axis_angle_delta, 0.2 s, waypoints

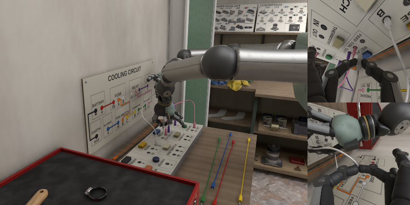R 699 -20 253, 10 91 -41, 5 41 91, 0, tips 0 -9 128, 23 77 145, 0 6 131, -23 77 145. L 661 -18 108, 15 -48 -87, 90 43 -9, 4, tips 0 13 144, 23 -91 138, 0 -9 146, -23 -91 139. Base. Camera 381 1023 544, 29 -91 -29, -95 -30 1

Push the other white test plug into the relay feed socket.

right position: 0.3 -0.5 -2.9; rotation: -0.92 -0.10 -0.38 0.2; thumb: 0.0 0.6 -0.4; index: 0.0 0.1 0.0; middle: 0.0 -1.1 -0.7; ring: 0.0 0.0 0.0
left position: 0.4 -0.5 -2.8; rotation: -0.02 0.08 -1.00 1.4; gripper: 0.0; thumb: 0.0 -2.3 -1.3; index: 0.0 1.1 0.6; middle: 0.0 3.5 -2.4; ring: 0.0 0.7 0.4
base: 0.0 0.0 0.0
